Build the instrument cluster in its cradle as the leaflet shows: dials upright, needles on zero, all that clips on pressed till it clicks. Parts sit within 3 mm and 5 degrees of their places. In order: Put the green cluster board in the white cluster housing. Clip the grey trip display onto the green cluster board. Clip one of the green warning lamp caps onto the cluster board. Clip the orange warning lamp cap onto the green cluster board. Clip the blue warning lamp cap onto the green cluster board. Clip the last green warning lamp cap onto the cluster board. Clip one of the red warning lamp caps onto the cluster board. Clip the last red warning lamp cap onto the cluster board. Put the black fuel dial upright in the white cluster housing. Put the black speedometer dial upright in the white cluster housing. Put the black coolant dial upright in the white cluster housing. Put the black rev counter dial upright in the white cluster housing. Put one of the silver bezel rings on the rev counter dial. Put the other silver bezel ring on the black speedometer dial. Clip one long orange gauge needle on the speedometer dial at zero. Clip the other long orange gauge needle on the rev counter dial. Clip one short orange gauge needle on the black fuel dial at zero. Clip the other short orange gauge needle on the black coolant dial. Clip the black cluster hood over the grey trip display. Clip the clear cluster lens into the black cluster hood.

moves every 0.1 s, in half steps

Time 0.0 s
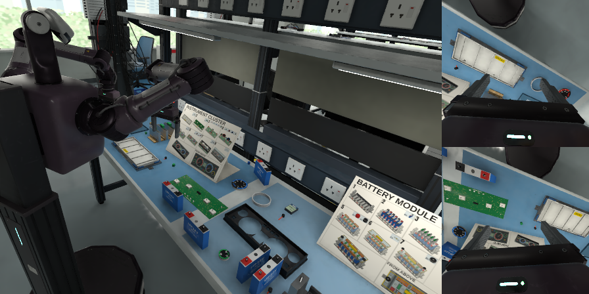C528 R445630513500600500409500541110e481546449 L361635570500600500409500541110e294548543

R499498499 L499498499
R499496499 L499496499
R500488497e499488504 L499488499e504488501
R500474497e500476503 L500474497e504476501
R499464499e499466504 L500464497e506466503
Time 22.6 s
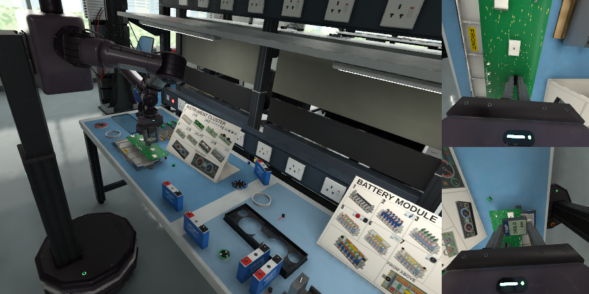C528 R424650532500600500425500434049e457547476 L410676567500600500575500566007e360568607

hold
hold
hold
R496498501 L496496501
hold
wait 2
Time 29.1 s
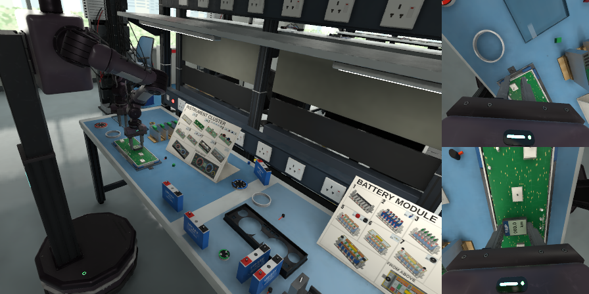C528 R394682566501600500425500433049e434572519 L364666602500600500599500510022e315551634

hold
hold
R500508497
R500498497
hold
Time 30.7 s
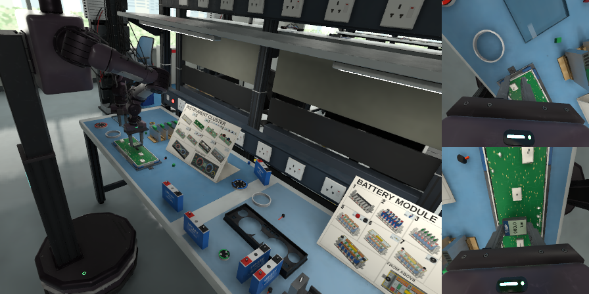C528 R394676566501600500425501433049e436570518 L364666602500600499599500510022e315551634

R499480499
hold
hold
hold
hold
R499512499500502500500e493502507
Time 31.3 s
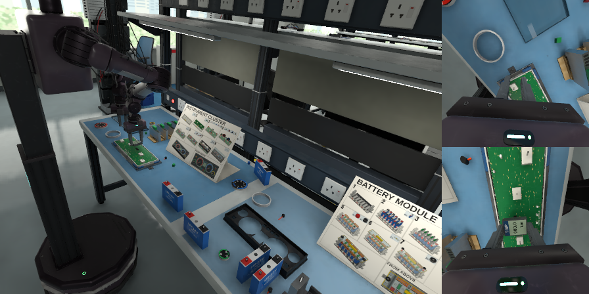C528 R394675566501600500425500433049e437569518 L364666602500600499599500510022e315551634

R499524499500504500500e487508510
R499530499
R497528497500500500500
R500522497
R500514497
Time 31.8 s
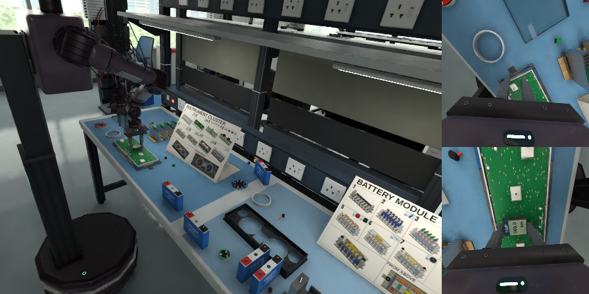C528 R393681566501600499424500435049e434572519 L364666602500600499599500510022e315550634

R500506497
hold
hold
R500488497
R500474497
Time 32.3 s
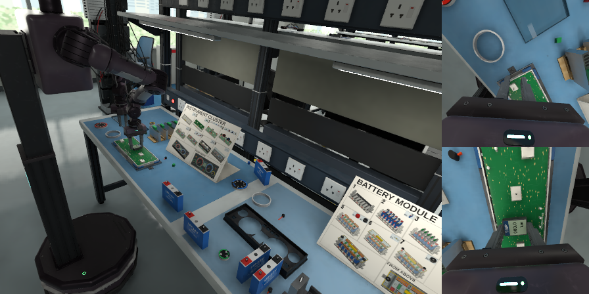C528 R393681567501600500424500435049e434572519 L364666602500600499599500510022e315551634

R500466497
R500468497
R499478499
hold
hold
hold
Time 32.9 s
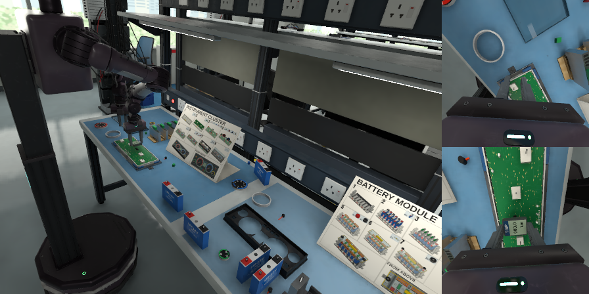C528 R393675567501600499424500435049e436570519 L364666602500600499599500510022e315550634

hold
R501510496
R501522493
R500528494
R501526499
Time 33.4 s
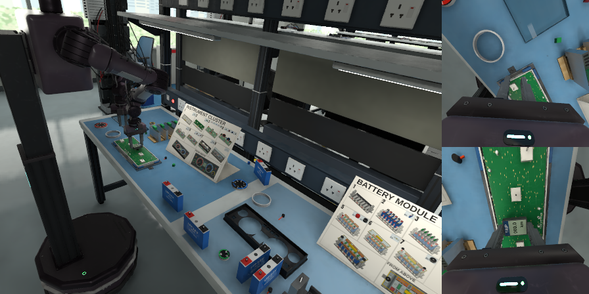C528 R393680566501600499424500435049e435572518 L364666602500600499599500510022e315550634

R500518497
R500512497
R500506497
hold
hold
R500492497
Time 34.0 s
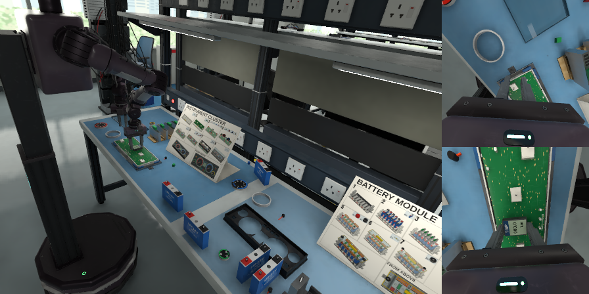C528 R393682566501600500424500435049e434573518 L364666602500600500599500510022e315551634

R500478497
R500466500e511480503
R500466497e510478504
R499480496501500499500
R500492497
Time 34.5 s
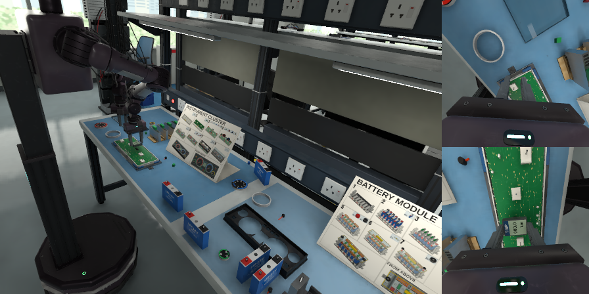C528 R393676566501600500424501435049e436569518 L364666602500600499599500510022e315550634

hold
hold
hold
R497510500
R496520501
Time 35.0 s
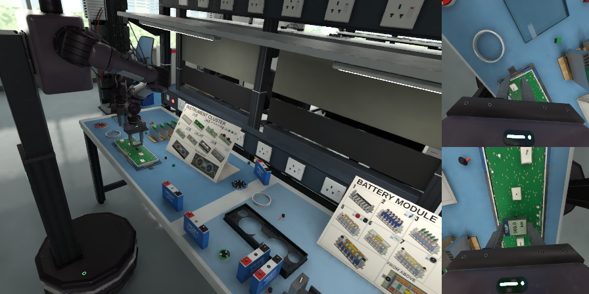C528 R394676566501600500424501435049e436570519 L364666602500600499599500510022e315551634

R497524500
R499524499
R500520497
R500514497
R499506499
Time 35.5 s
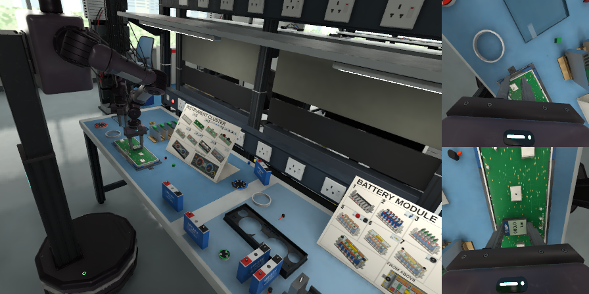C528 R393682566501600500424501435049e434573519 L364666602500600499599500510022e315550634

hold
hold
R499488499
R499474499
R500466497
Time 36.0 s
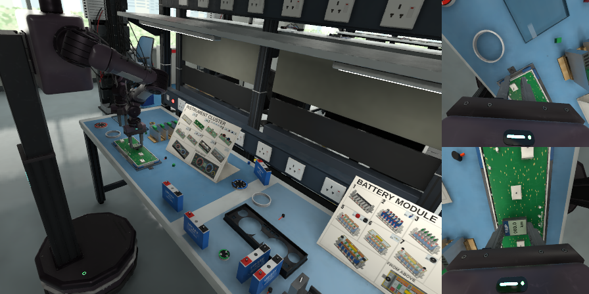C528 R393679567501600500424501435049e435572519 L364666602500600499599500510022e315551634

R501468496
R500478497
R499492499499500501500
hold
hold
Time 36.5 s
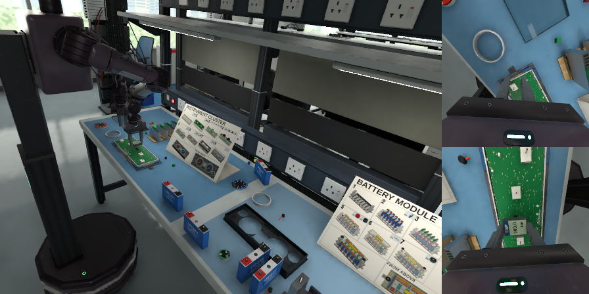C528 R393675567501600500424500435049e436570519 L364666602500600499599500510022e315551634

R499498496
hold
hold
hold
R500512497
R500524494501500499500
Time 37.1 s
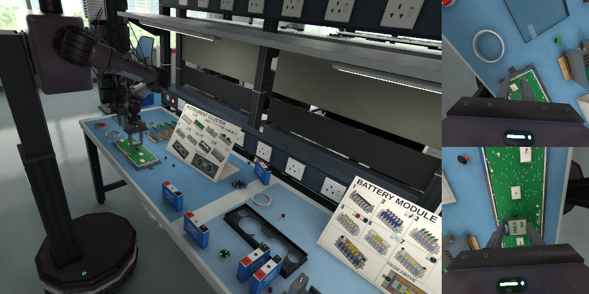C528 R393676566501600500424500435049e436570518 L364666602500600499599500510022e315551634

R499526493
R500524497
R499520499
R499512499
R500506497e497498506
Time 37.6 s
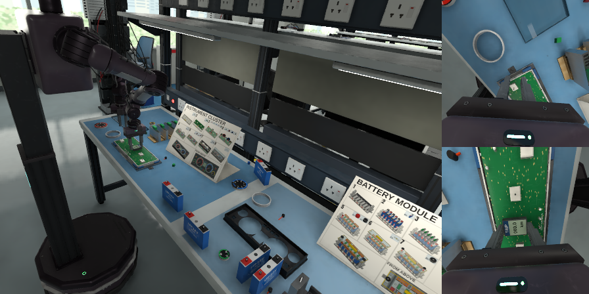C528 R393682566501600500424501435049e434573518 L364666602500600500599500510022e315550634

hold
hold
hold
R500492497
R500478497
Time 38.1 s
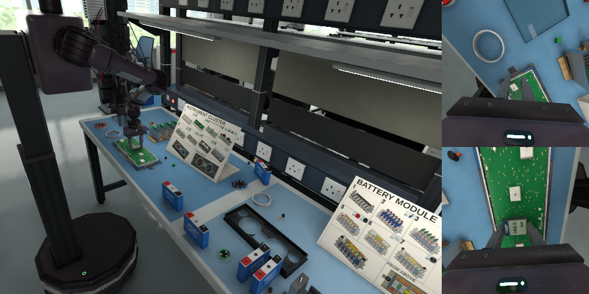C528 R393681566501600500424501435049e434572519 L364666602500600499599500510022e315551634

R500466497
R500466497
R500478497
hold
hold
hold
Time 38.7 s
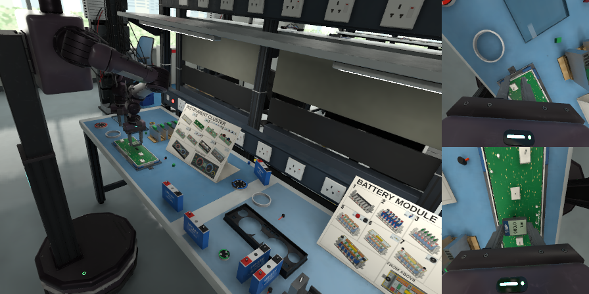C528 R393676566501600500424501435049e436570518 L364666602500600499599500510022e315551634

hold
R501510499
R503522500
R501526499
R501522499
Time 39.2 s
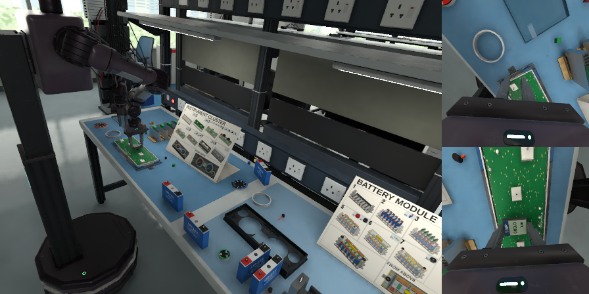C528 R393680566501600500424501435049e435572518 L364666602500600499599500510022e315551634

R500518497
R500514497
hold
R500504497
hold
hold
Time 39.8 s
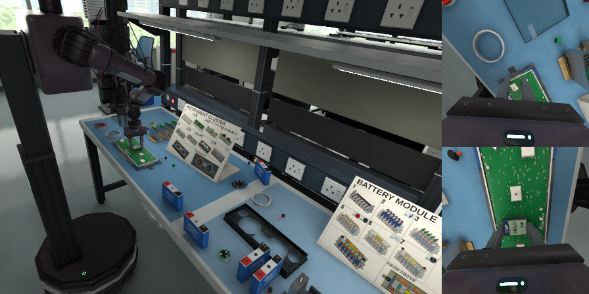C528 R393682566501600500424501435049e434573519 L364666602500600499599500510022e315551634

R500488497
R500474497
R501466499
R500468497e508480503
R500480497
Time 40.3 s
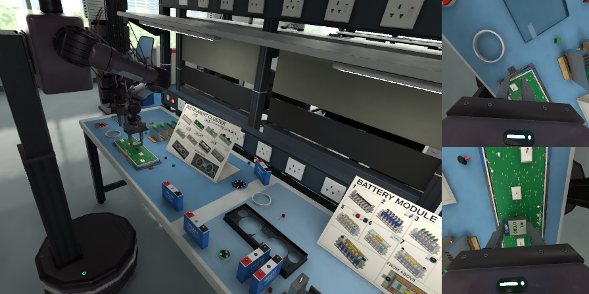C528 R394676566501600500424501435049e436570518 L364666602500600499599500510022e315550634

R500492497
hold
hold
hold
R499510496
R499520496499500499500
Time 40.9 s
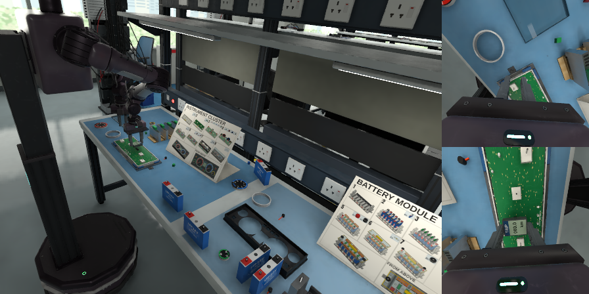C528 R394677566501600500424501435049e436570518 L364666602500600499599500510022e315550634

R499526496
R499524499
R499518499
R500512497
R500506497
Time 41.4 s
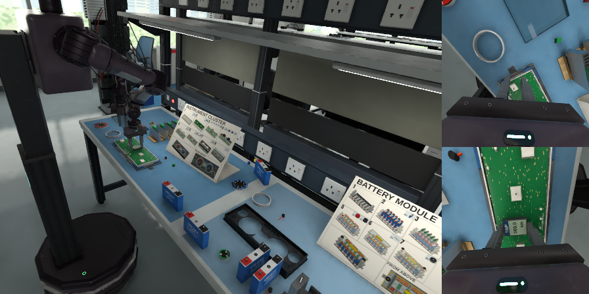C528 R393682566502600499424501435049e433573519 L364666602500600499599500510022e315550634

R500504497
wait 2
R500504497
R500506497
R500510497
R500512497
R500516497
